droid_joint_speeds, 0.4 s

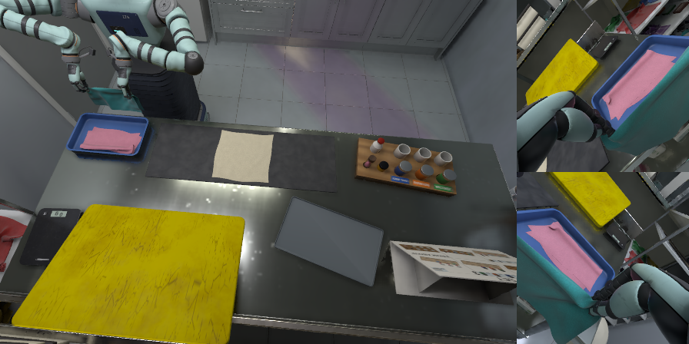R joints 115 63 -97 136 -142 87 -101, 427 -110 154, -1 0 -100, 100 -1 -1, 0, tips 12 33 106, 20 40 105, 4 42 106. L joints 78 49 -56 134 101 -133 139, 423 84 151, 1 0 -100, -100 0 -1, 0, tips 8 -49 100, 17 -35 103, 4 -61 104. Torso joints 228. Base. Camera 1201 716 1055, -44 -3 -90, -9 100 1

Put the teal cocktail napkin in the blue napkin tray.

[-0.12, -0.07, -0.07, -0.04, -0.17, -0.05, 0.08, 1.00, 0.000, 0.000, 0.000, 0.000, 0.000, 0.000, 0.000, 0.000, 0.000, -0.17, -0.06, -0.01, -0.06, -0.25, 0.07, -0.14, 1.00, 0.000, 0.000, 0.000, 0.000, 0.000, 0.000, 0.000, 0.000, 0.000, 0.000, 0.000, 0.000, 0.000]
